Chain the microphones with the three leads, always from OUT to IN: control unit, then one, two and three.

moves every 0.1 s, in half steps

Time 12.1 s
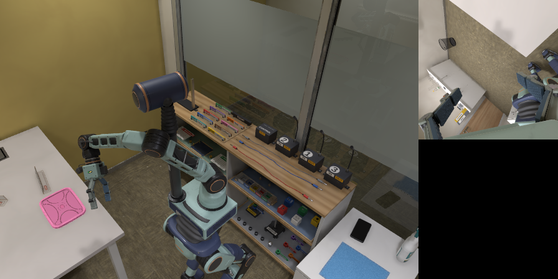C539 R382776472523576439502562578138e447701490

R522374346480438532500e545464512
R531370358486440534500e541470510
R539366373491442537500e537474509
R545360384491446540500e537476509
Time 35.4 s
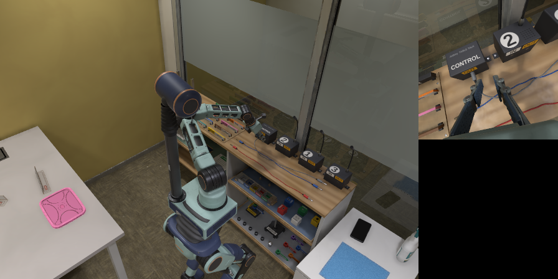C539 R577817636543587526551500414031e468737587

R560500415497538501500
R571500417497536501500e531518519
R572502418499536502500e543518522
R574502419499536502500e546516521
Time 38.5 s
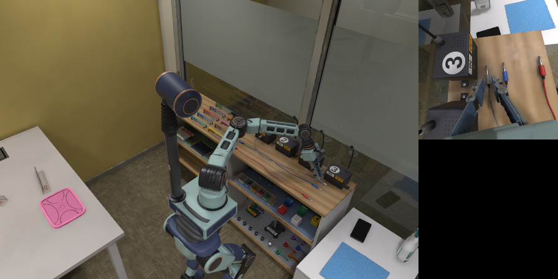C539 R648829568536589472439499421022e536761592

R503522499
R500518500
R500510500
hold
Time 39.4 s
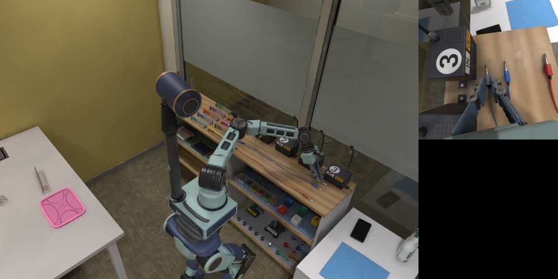C539 R648833568537589472439500421013e536763593

hold
hold
hold
R499492502
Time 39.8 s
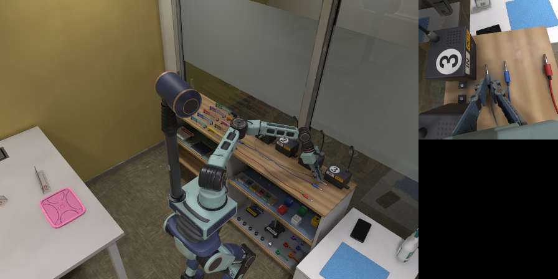C539 R649833568537589472439500421012e536763592

R499480502
R488464500500494500500
R469448500500482500500
R455444500498472499500
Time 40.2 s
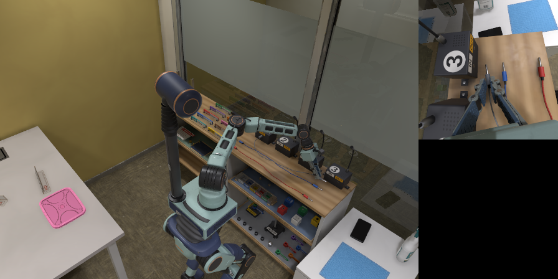C539 R646826568539589475444501417012e532757593

R451454503498468499500e440450510
R456470503499464502500e446452504
R462480505499462502500
R468488506500462500500
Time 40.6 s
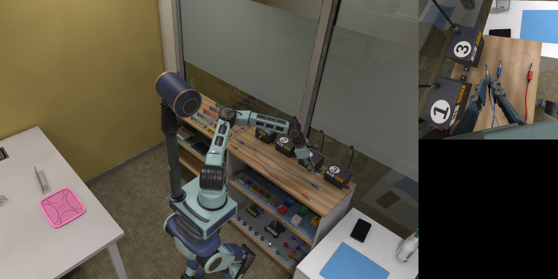C539 R636818569544589486468500405012e520745594

R471494508498462499500
R473496509497462501500
R473498509499462502500
R476498509500462500500
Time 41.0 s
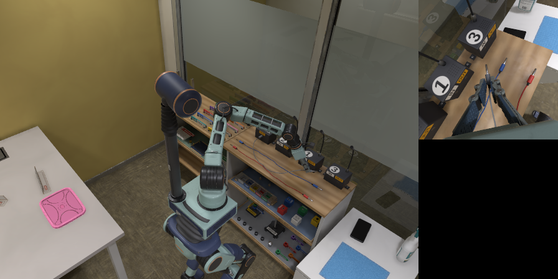C539 R630817571546589498497500400012e515735591

R477500507500462500500e494462482
R476500509500462500500e496466483
R475502510500462500500
R476504511500462500500
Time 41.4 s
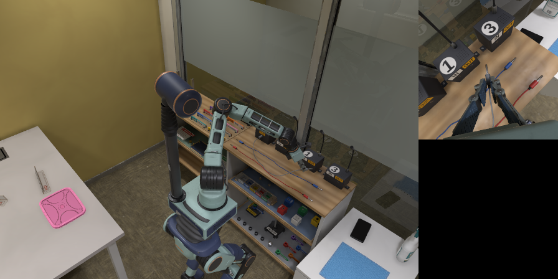C539 R625817573545588512525500403012e514727588

R478506512500462500500
R478508517500462500500
R477514521500462500500e512488491
R480522528500462500500e515500498
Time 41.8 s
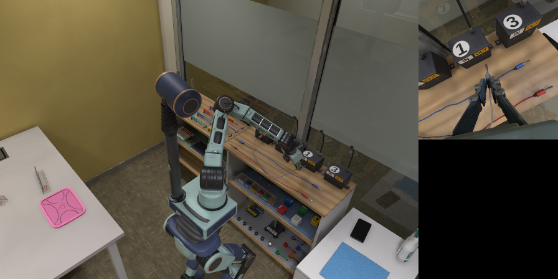C539 R620819577540588525552501414012e516722584

R485530535500466500500
R494530536500474500500
R507522530500486500500
R512512519500494500500
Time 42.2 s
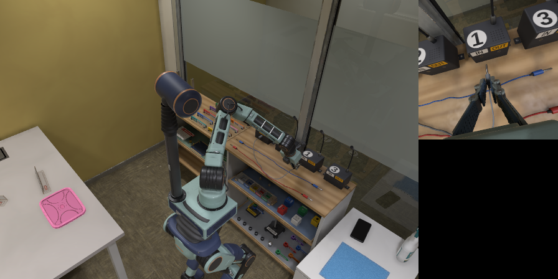C539 R618825584534589532567501426012e520724585

hold
hold
hold
hold
hold
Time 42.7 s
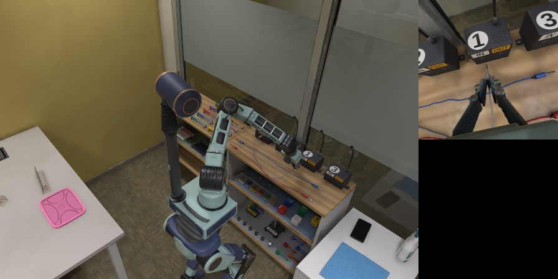C539 R619826585534589532568501426012e520725585

R501498503
R503498507500498500500
R505496508500496500500
R505496508499494502500
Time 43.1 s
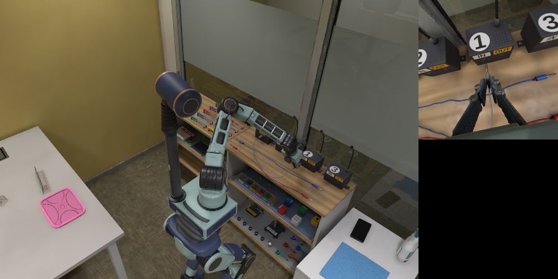C539 R620825586533589532569501428012e521725585

R505496510
R507498511500496500500
R506498509
R507498507
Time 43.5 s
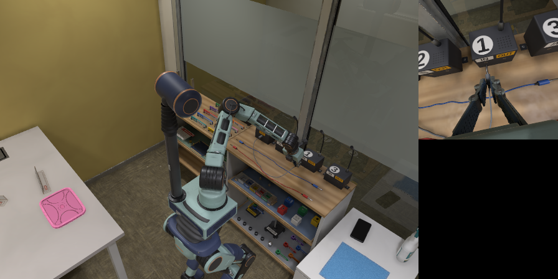C539 R621825588532589533571501430012e522725585

R507500507
R509500508
R510498506
R508498505
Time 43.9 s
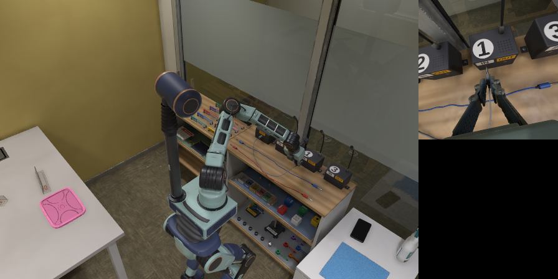C539 R623825589532589533571501429012e523726585

R507500504
hold
hold
hold
R506498506
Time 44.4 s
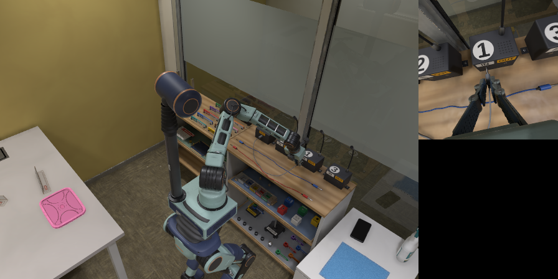C539 R624825590532589533571501430012e524726585

R513498510501500498500
R515498514502500497500
R520496517
R521498520502500497500e507514504
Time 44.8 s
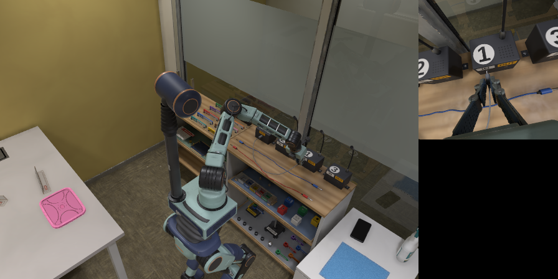C539 R626825592532589533571501430012e525727585

R524498522503500495500
R526498526
R525498527
R520498522
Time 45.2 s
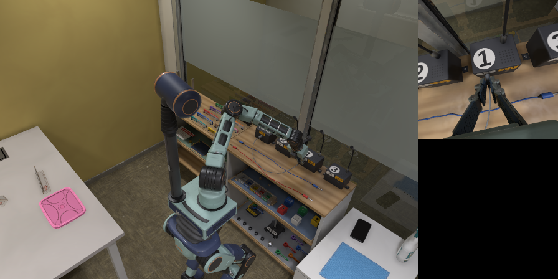C539 R628825593532589532571500429012e526729586

R516498519506500494500
hold
hold
R510498514
